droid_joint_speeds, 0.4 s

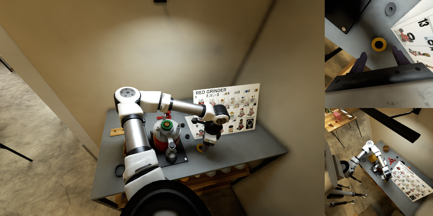R joints -31 97 98 124 88 80 12, 584 -201 68, 0 1 -100, 97 -25 -1, 72. Torso joints 636. Base. Head 4 44. Camera 253 5 632, 72 5 -69, 6 -100 0

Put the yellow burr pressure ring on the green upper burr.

[0.02, -0.04, 0.07, -0.02, 0.06, -0.04, 0.01, 0.35, 0.000, 0.000, 0.000, 0.000, 0.00, 0.00]
